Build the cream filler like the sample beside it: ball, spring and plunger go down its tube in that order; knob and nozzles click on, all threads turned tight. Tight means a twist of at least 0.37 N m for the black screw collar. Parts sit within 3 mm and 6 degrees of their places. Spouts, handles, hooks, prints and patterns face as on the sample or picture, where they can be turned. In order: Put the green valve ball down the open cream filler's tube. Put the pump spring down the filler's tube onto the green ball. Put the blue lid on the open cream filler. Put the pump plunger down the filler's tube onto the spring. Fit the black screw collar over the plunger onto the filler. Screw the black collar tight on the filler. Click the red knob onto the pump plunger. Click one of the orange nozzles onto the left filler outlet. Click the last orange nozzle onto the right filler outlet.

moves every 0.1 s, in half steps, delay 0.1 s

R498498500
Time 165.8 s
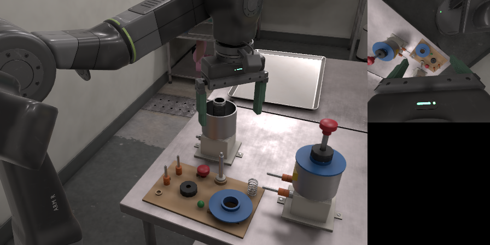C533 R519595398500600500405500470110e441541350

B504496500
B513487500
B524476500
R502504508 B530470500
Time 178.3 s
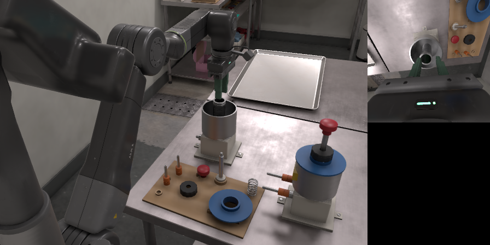C533 R526638497500600500451500413037e472567424

R529532408500510500500
R531536402500512500500
R533538400500512500500
R533540400500512500500
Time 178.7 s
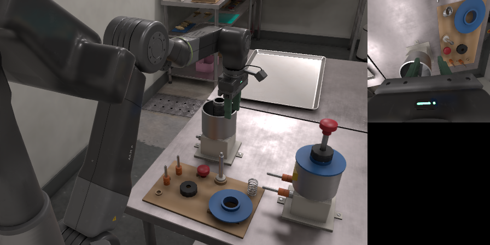C533 R534645478500600500444500417047e473560413

R533540400500512500500
R531542402500512500500
R529552410500514498500
R525564420498514498500
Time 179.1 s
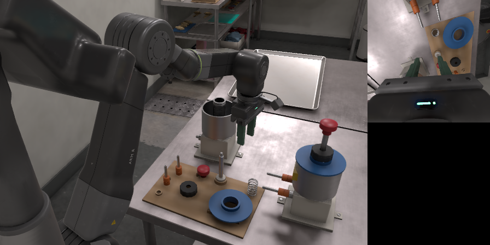C533 R542657454500600501435500424047e478556403

R519576438498512500500
R514582458500510500500
R506568478500508500500
R500546490500506500500
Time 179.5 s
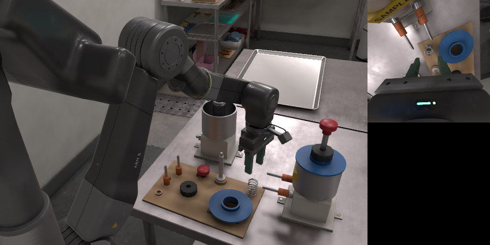C533 R546674444499600500429500429047e484559404

R498528498
R498516498
hold
hold
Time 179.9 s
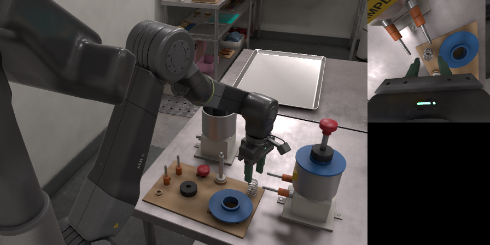C533 R546678444499600500428500430047e485560405

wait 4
R498500500
R498500502
hold
hold
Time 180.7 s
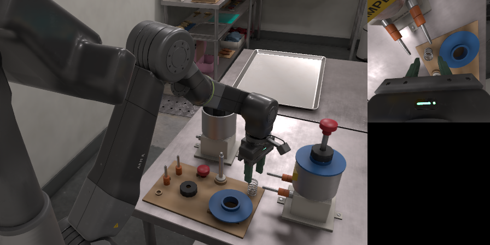C533 R546678444499600500428500430047e485561405

hold
R498514500
R498528502
R500534502
R500530500500502498500
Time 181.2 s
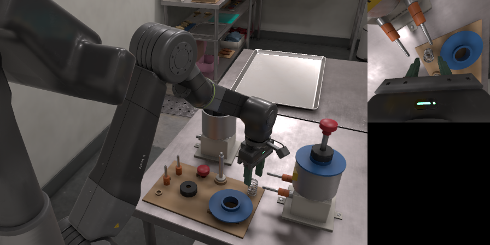C533 R546682445499600500428500430047e487562407

R498524498
R498516498
hold
hold
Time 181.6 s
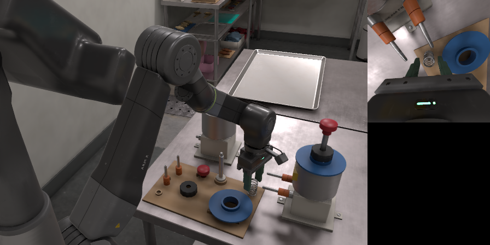C533 R546687445500600500428500431047e489564409

R498498500500500500480
hold
hold
hold
hold
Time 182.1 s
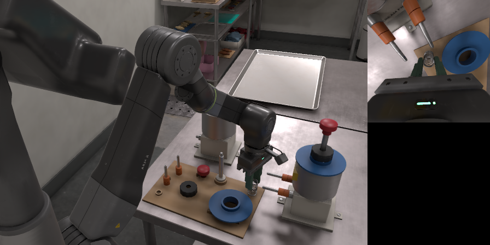C533 R546687445500600500428500431029e489564409

R498500498500500500496
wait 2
R498480498
R498456498
R498430500
R498414500
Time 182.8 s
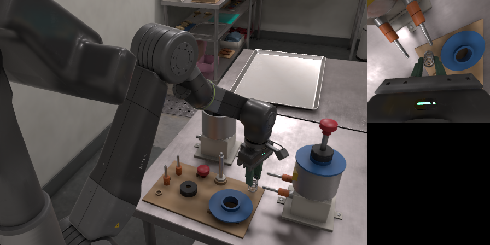C533 R546681445500600500428500431029e487563407

R498402504
R494400512
R486406532
R481418554
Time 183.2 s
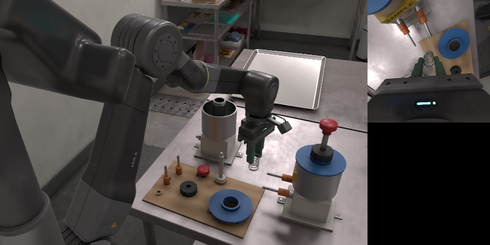C533 R545660447500600500428500431029e480556401

R473434572
R469448584
R467454588
R467454588
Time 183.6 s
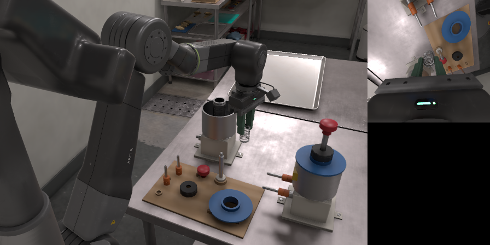C533 R539646464500600500428500431029e475555404

R467452588
R467454588
R469454588
R469456586
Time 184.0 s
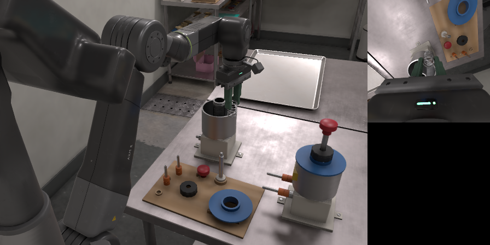C533 R532636483500600500428500431029e473559413

R471460576
R475468564
R483488544
R488508526
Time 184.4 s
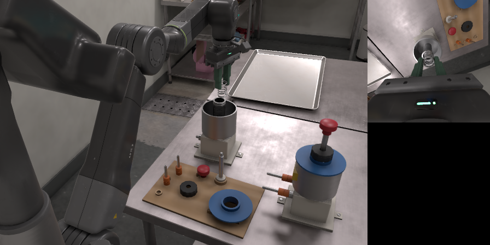C533 R526629500500600500428500431029e472566423

R494516510
R498510500
R500504496
hold
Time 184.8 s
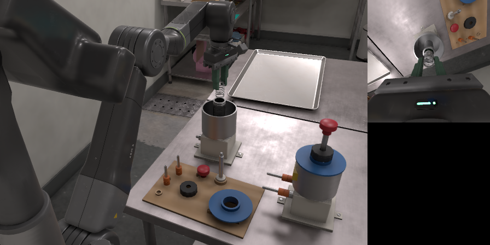C533 R525632502500600500428500431029e472568426

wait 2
R498498498
R498504498
R496514496
R496520496
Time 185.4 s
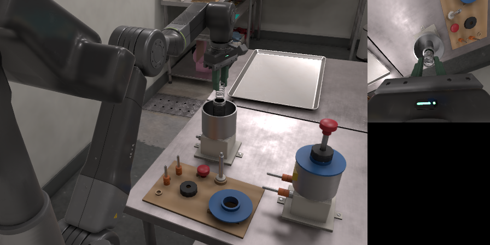C533 R525634502500600500428500431029e472568426

R498520498
R498524498
R498532498
R498530496
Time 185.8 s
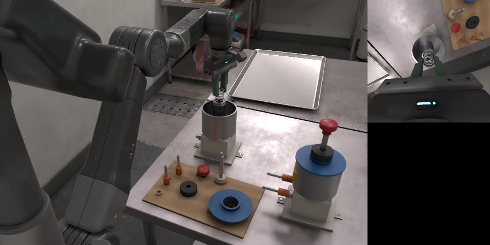C533 R525640502500600500428500431029e472569427

R500524496
R500512498
R498504498
hold
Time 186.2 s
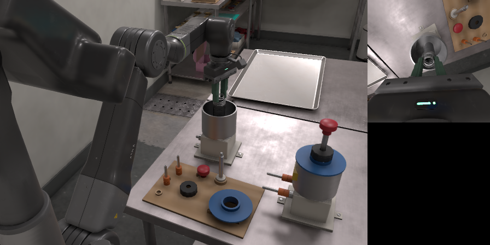C533 R525643502500600500428500431029e472569427

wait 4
R500498496
hold
hold
hold
R498496496500498500514
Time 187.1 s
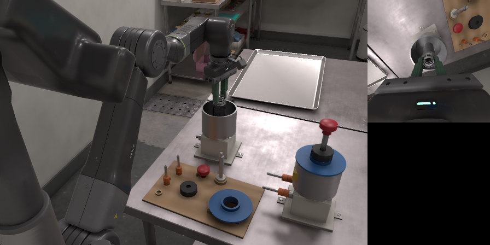C533 R525644502500600500428500431029e472569427

hold
hold
hold
hold
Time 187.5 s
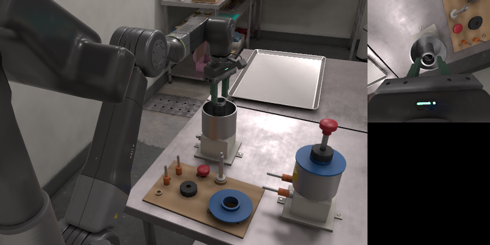C533 R525643502500600500428500430043e472569427

hold
hold
hold
R498478498
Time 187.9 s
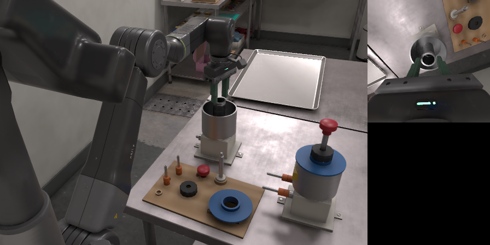C533 R525643502500600500428500430043e472569427

R498460494
R498464482
R500482464500500500530
R501506438
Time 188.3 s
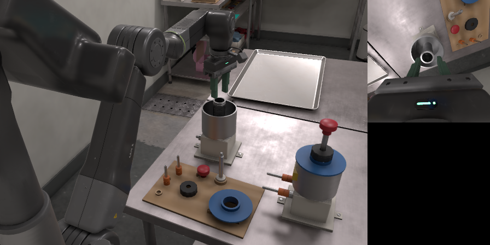C533 R525637498500600500428500430043e471566423

R501526414
R499534400
R499536394
R499536394
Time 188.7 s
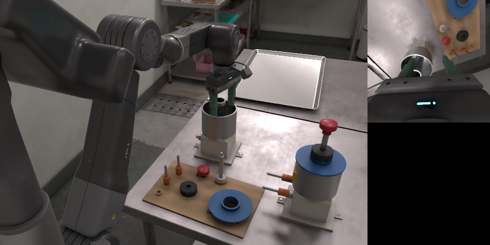C533 R525643481500600500428500430073e470559414

R501536394
R501538394
R499538394
R499538396
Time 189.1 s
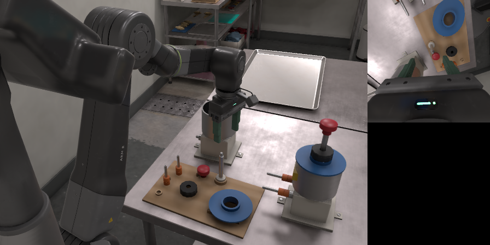C533 R526653455500600500428500430073e468551398

R501540398
R501552404
R499564414
R499576436
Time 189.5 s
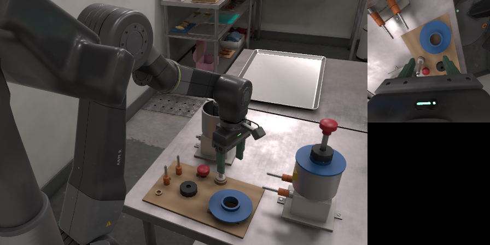C533 R527663436500600500428500430073e468548392

R498582458
R498568476
R498546490
R498528496
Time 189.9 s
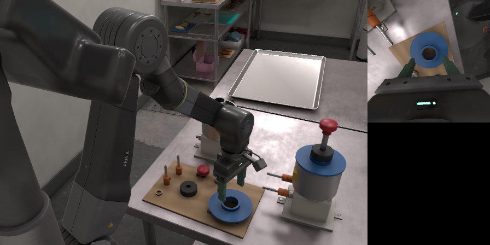C533 R527680428500600500428500430073e475552396

R498516498
R498506500
hold
hold
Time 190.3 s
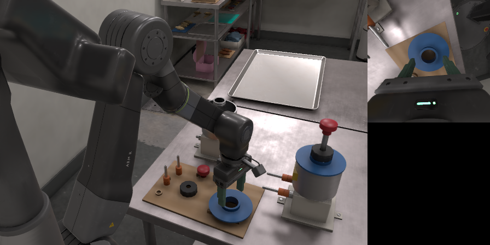C533 R527682428500600500428500430073e476553397

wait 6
R498518500
R498536498
R498536498
R498524498
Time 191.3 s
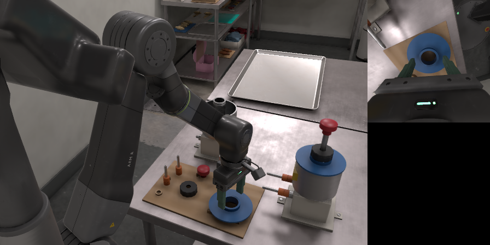C533 R527687428500600500428500430073e479555400

R498512498
hold
hold
R498498498502502500478
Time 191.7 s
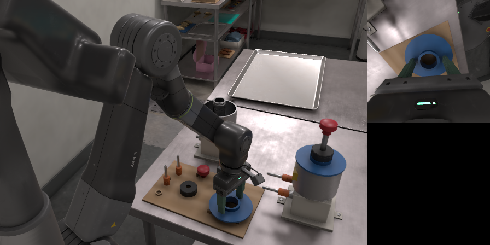C533 R527689428500600500428500430073e480556401

hold
R498498500500500500500
hold
hold
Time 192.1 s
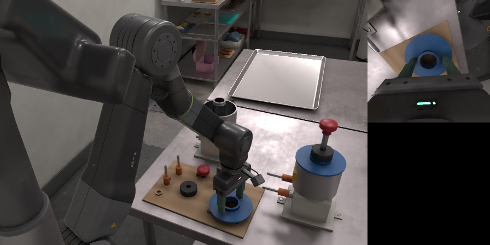C533 R527689428500600500428500431073e479556401

hold
hold
R500500498500500500494
hold
hold
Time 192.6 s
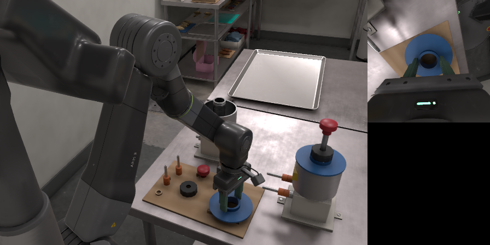C533 R527689428500600500428500431055e480556401

hold
R498478500
R498454500
R498430498
R498412498
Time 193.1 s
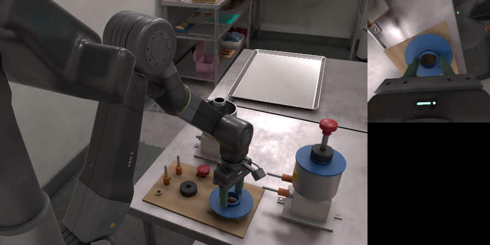C533 R527681428500600500428500431055e475552396

R498398500
R498392504
R498394520
R498402538
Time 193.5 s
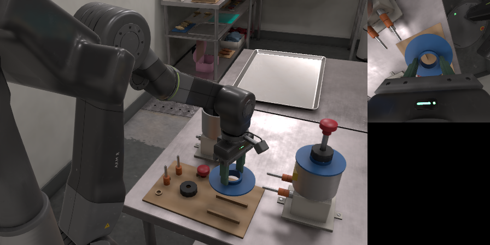C533 R527661429500600500428500431055e467547388

R499422564
R497440584
R497460598
R497470604
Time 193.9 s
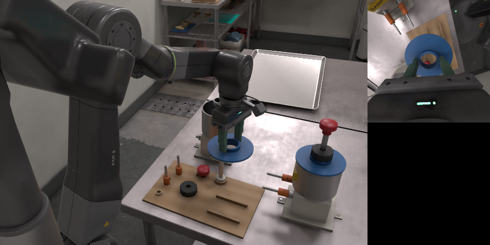C533 R527644447500600500428500431055e464547390

R497476606
R497476604
R497476604
R497476604
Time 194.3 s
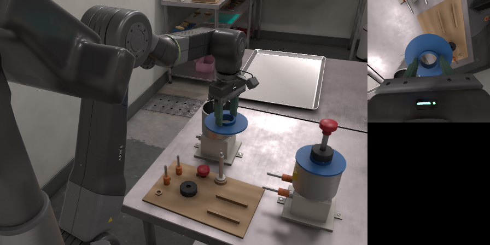C533 R526639470500600500428499431055e467553404

R495476604
R497476602
R497478594
R497484582
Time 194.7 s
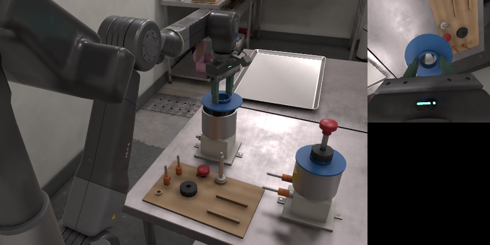C533 R525634490500600499428499431055e470560415

R499500558
R498514532
R498516510
R498510500
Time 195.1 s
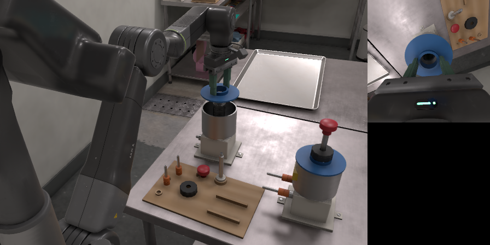C533 R525636502500600500428500431055e472568426

hold
R500500498
hold
hold
hold
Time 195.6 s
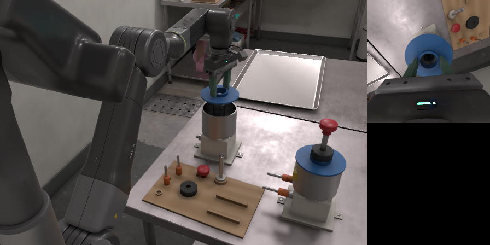C533 R525637502500600500428500431055e472569426

hold
R498496496
hold
hold
R498498496
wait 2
R498508498
R498522498
R498528498
